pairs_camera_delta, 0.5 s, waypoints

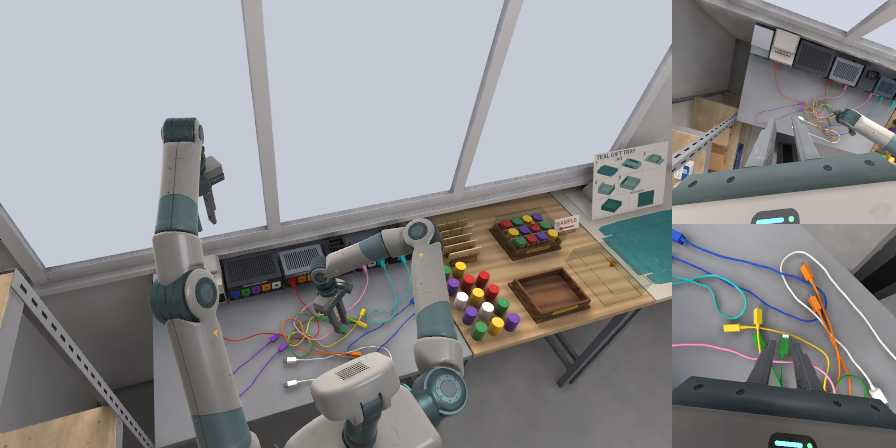R 18 356 1513, 25 81 53, -58 56 -59, 32. L -331 -5 1088, -4 70 71, 73 -46 50, 30. Base. Camera 1348, 3 -71 -71

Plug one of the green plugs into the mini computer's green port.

R: position x=+0 y=+8 z=+8 rotation rx=+0.1 ry=-0.1 rz=+0.0 | L: position x=+0 y=+0 z=+0 | base forward=+0 left=+0 turn_left=+0.0
